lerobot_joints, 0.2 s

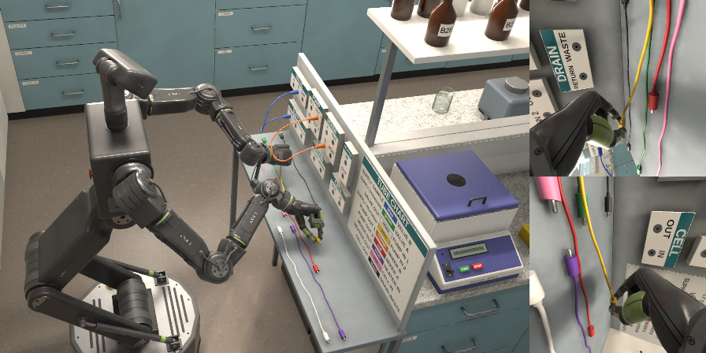R joints 39 27 -37 101 -11 -89 -5, 587 -292 55, 21 -77 -60, 96 26 0, 2, tips 15 35 124, 16 58 125, 7 45 63, -10 42 56, -22 42 50. L joints 81 15 -97 88 22 -96 39, 593 108 54, 27 75 -61, -94 33 -1, 2, tips 15 -35 124, 16 -58 125, 7 -45 63, -10 -43 56, -22 -41 51. Torso joints 368. Base. Camera -13 -1401 1373, 26 71 -66, 96 -28 7
{"right_j1.pos": 39.3, "right_j2.pos": 26.6, "right_j3.pos": -36.8, "right_j4.pos": 101.1, "right_j5.pos": -11.0, "right_j6.pos": -89.0, "right_j7.pos": -5.1, "right_grip.pos": 2, "right_thumb_x.pos": 14.9, "right_thumb_y.pos": 34.6, "right_thumb_z.pos": 124.3, "right_index_x.pos": 16.0, "right_index_y.pos": 57.8, "right_index_z.pos": 125.2, "right_middle_x.pos": 6.8, "right_middle_y.pos": 45.3, "right_middle_z.pos": 63.0, "right_ring_x.pos": -10.4, "right_ring_y.pos": 42.4, "right_ring_z.pos": 55.7, "right_little_x.pos": -22.0, "right_little_y.pos": 41.8, "right_little_z.pos": 50.5, "left_j1.pos": 81.1, "left_j2.pos": 14.6, "left_j3.pos": -97.1, "left_j4.pos": 88.2, "left_j5.pos": 21.7, "left_j6.pos": -95.6, "left_j7.pos": 39.2, "left_grip.pos": 2, "left_thumb_x.pos": 15.4, "left_thumb_y.pos": -34.8, "left_thumb_z.pos": 123.9, "left_index_x.pos": 16.2, "left_index_y.pos": -58.4, "left_index_z.pos": 125.3, "left_middle_x.pos": 6.8, "left_middle_y.pos": -44.7, "left_middle_z.pos": 62.5, "left_ring_x.pos": -9.9, "left_ring_y.pos": -43.1, "left_ring_z.pos": 55.9, "left_little_x.pos": -21.8, "left_little_y.pos": -41.5, "left_little_z.pos": 50.9, "t1.pos": 368.5, "forward.pos": 0.0, "left.pos": 0.0, "turn_left.pos": 0.0}

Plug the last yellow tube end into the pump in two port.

{"right_j1.pos": 38.2, "right_j2.pos": 28.3, "right_j3.pos": -36.0, "right_j4.pos": 107.0, "right_j5.pos": -9.5, "right_j6.pos": -91.9, "right_j7.pos": -6.6, "right_grip.pos": 0, "right_thumb_x.pos": 16.8, "right_thumb_y.pos": 47.7, "right_thumb_z.pos": 120.1, "right_index_x.pos": 18.0, "right_index_y.pos": 45.2, "right_index_z.pos": 121.4, "right_middle_x.pos": 6.8, "right_middle_y.pos": 44.8, "right_middle_z.pos": 63.2, "right_ring_x.pos": -10.7, "right_ring_y.pos": 42.6, "right_ring_z.pos": 55.5, "right_little_x.pos": -21.5, "right_little_y.pos": 41.4, "right_little_z.pos": 50.7, "left_j1.pos": 82.1, "left_j2.pos": 15.7, "left_j3.pos": -98.0, "left_j4.pos": 93.6, "left_j5.pos": 22.6, "left_j6.pos": -98.2, "left_j7.pos": 40.1, "left_grip.pos": 0, "left_thumb_x.pos": 16.4, "left_thumb_y.pos": -46.7, "left_thumb_z.pos": 119.9, "left_index_x.pos": 17.8, "left_index_y.pos": -47.6, "left_index_z.pos": 121.5, "left_middle_x.pos": 6.7, "left_middle_y.pos": -44.7, "left_middle_z.pos": 62.9, "left_ring_x.pos": -10.3, "left_ring_y.pos": -42.6, "left_ring_z.pos": 55.9, "left_little_x.pos": -21.4, "left_little_y.pos": -41.5, "left_little_z.pos": 50.9, "t1.pos": 368.6, "forward.pos": 0.1, "left.pos": 0.0, "turn_left.pos": 0.0}
